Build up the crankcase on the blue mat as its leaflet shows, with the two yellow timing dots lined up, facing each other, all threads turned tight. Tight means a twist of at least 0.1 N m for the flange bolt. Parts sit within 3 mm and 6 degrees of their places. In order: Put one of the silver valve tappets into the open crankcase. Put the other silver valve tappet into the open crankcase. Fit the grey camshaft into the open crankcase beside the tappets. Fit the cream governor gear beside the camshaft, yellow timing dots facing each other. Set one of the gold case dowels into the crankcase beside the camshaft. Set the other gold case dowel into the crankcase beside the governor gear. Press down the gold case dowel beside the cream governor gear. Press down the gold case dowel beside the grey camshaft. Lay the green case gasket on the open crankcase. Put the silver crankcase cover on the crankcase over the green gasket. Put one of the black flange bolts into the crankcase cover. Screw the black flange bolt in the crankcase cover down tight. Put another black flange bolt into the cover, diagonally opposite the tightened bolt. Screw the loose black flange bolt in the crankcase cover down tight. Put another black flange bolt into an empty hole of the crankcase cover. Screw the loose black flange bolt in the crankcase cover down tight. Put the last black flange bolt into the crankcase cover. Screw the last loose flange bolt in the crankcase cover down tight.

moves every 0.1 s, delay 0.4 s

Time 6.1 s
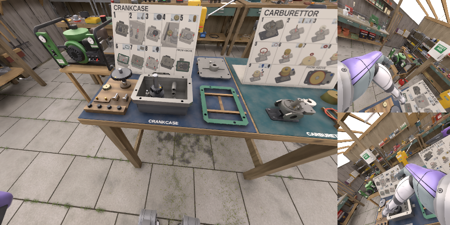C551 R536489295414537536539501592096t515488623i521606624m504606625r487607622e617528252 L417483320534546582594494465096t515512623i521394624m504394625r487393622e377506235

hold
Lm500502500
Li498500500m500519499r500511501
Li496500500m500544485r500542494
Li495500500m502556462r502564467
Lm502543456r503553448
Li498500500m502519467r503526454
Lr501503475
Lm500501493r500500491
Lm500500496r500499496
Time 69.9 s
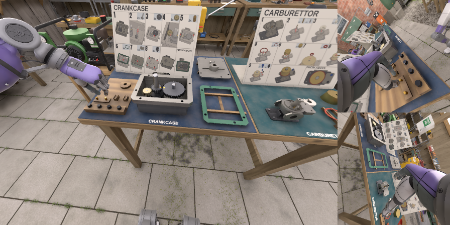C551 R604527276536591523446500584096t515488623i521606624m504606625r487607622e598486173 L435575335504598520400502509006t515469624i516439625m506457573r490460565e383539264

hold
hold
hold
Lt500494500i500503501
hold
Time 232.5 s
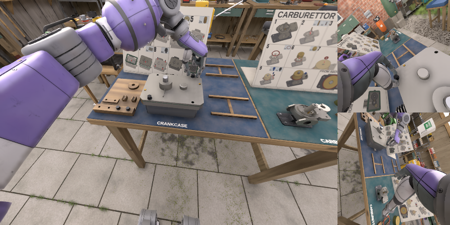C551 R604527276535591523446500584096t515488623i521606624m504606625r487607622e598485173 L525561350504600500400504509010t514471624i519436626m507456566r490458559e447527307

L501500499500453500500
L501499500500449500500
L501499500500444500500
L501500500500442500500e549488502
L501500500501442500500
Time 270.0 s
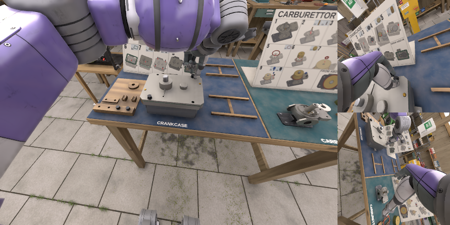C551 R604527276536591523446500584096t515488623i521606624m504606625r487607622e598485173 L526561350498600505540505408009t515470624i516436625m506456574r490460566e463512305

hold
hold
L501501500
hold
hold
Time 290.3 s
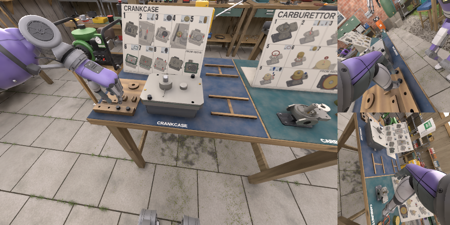C551 R604527276536591523446500584096t515488623i521606624m504606625r487607622e598486173 L452572322505600499401505514013t515473624i516433626m506457574r490460566e385533269

L500513500
L500514500
L500512500
L500509500
L500507500
L500504500
hold
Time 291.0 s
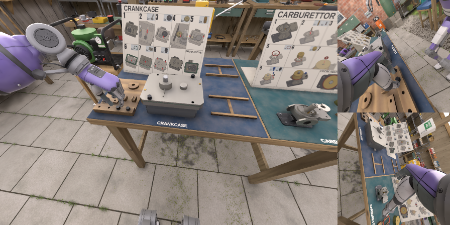C551 R604527276536591523446500584096t515488623i521606624m504606625r487607622e598486173 L452576322505600499401505514013t515473624i516433626m506457574r490460566e385534269

hold
Lt500495500i500505500
L501500500
Li500506500
Lt500496500i500506500
Lt500497500i501506500
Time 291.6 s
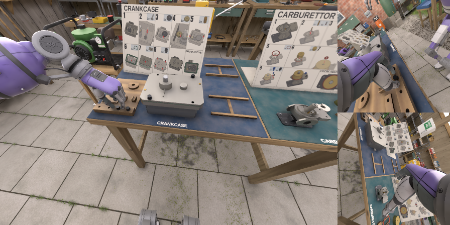C551 R604527276536591523446500584096t515488623i521606624m504606625r487607622e598486173 L452579322505600499401505514013t515473624i516433626m506457574r490460566e385535269

Lt500497500i501506500
Lt500501500i500502499
Lt500496499i500506498m500500499r500500499
Lt501490497i502510496m500500497r500500497
Lt501486496i502512496
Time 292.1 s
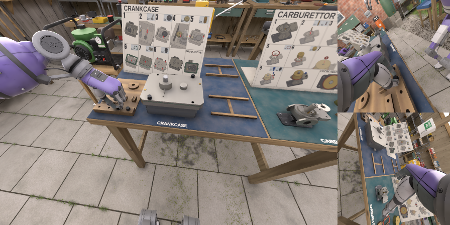C551 R604527276536591523446500584096t515488623i521606624m504606625r487607622e598486173 L452579322505600499401505514004t515467624i516441626m506457574r490460566e385535269

Lm500500497r500500497
Li501512496m500500497r500500497
Lm500500497
Li502513495m500500497r500500497
Lt502488496m500500497r500499497
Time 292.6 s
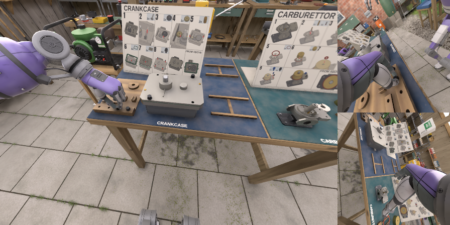C551 R604527276536591523446500584096t515488623i521606624m504606625r487607622e598486173 L452579322505600499401505514002t515467624i516443625m506456573r490460564e385535269

hold
Li502512496m500500497r500499497
hold
Lm500500497r500499498
L499500500
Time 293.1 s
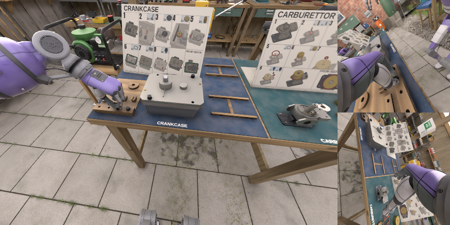C551 R604527276536591523446500584096t515488623i521606624m504606625r487607622e598486173 L452579322505600499401505514001t515466624i516444625m506456568r490460559e385535269

hold
Li502513495m500499498r500499499
hold
hold
L499490500
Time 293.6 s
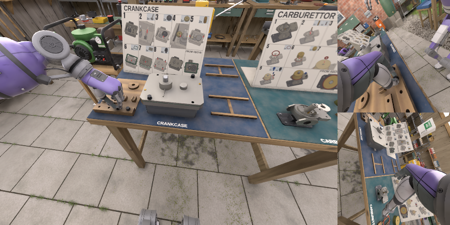C551 R604527276536591523446500584096t515488623i521606624m504606625r487607622e598486173 L452579322505600499401505514001t515466624i516443626m506456564r490458556e385535269

L500477500
L502462499500498500500
L506454498500493500500
L516453498500481500500e498484498
L527458497500469500500e497483496
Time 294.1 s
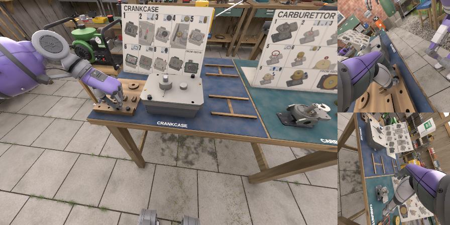C551 R604527276536591523446500584096t515488623i521606624m504606625r487607622e598486173 L452578322505600499401505514002t515466624i516443626m506455562r490457555e385535269

L532471495500463500500
L533482495500460500500
L533491495500460499500
L534496495500459499500
L533498496500460499500
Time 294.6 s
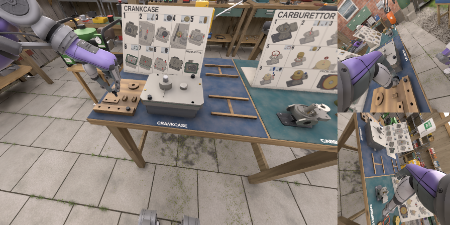C551 R604527276536591523446500584096t515488623i521606624m504606625r487607622e598485173 L458556321505600501401505487002t515466624i516444626m506455562r490457555e385528268

L534498496500460499500
L534499496500459499500e543485546
L534500497501459499500e555481549
L534500496501460499500e564475543
L534500495500460500500e570463534
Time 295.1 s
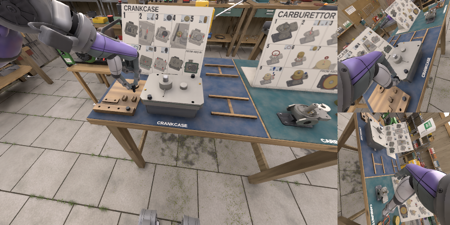C551 R604527276536591523446500584096t515488623i521606624m504606625r487607622e598485173 L476551319502600504435504425002t515466624i516444625m506455562r490457555e390524276

L534499496500459500500e574449521
L534499496500459500500e575446508
L533501496500460500500e574451497
L533501496500460500500e573461491
L532502496500462500500e567474488
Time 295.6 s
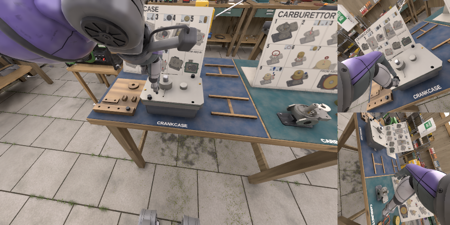C551 R604527276536591523446500584096t515488623i521606624m504606625r487607622e598485173 L494551316500600505502505400002t515466624i516444625m506455562r490457555e419512298

L529503496500466499500e556490490
L524504497501472499500e543507497
L518505498501478500500e530518503
L513508499500484500500e521518504
L509509499500489500500e513512502
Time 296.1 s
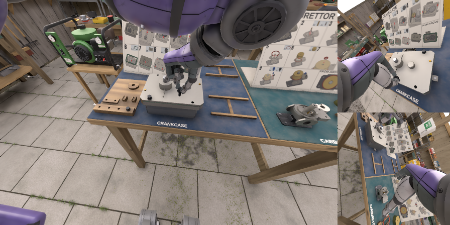C551 R604528276536591523446500584096t515488623i521606624m504606625r487607622e598485173 L511551315496600504568506427002t515466624i516444625m506455562r490457555e457489297

L505509500e507507501
L502509500500498499500
hold
L499502500
hold
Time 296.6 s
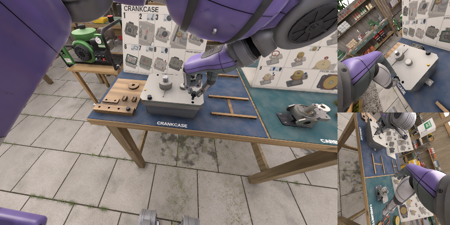C551 R604528276536591523446500584096t515488623i521606624m504606625r487607622e598486173 L520554313495600503591506458002t515466624i516444625m506455562r490457555e473495297

hold
hold
L500501502499500501500
L500503504498500501500
L501505503498500500500
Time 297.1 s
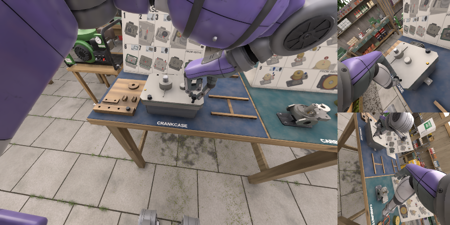C551 R604528276536591523446500584096t515488623i521606624m504606625r487607622e598486173 L520557313495600502591505460002t515466624i516444625m506455562r490457555e474496298

L501506501
L500506500
L499505500
L500505500
L500505500
L500504500
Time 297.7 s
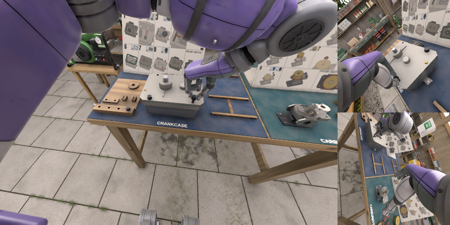C551 R604528276536591523446500584096t515488623i521606624m504606625r487607622e598486173 L521558314495600500591505460002t515466624i516444625m506455562r490457555e474498298

hold
hold
L500500500500512500500e495503503
L500500500500525500500e487496502
L500500500500539500500e479482498
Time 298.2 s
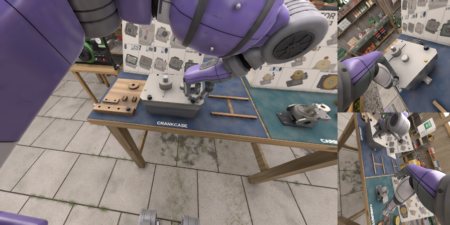C551 R604528276536591523446500584096t515488623i521606624m504606625r487607622e598486173 L520561314495600500591505460002t515466624i516444625m506455562r490457555e474499299

L500500500500549500500e470480498
L500501500500554500500
L501501500499554500500e453495503
L501500500499555500500
L501500500500555499500e443507501
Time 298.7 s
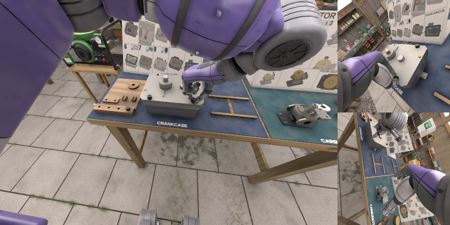C551 R604527276536591523446500584096t515488623i521606624m504606625r487607622e598486173 L521561314495600502573505432002t516466624i516444625m506455562r490457555e469496299

L500501500500555499500
L500501500500555500500e445517496
L501501500499551500500
L501501499499548500500e465516495
L500501499499545499500
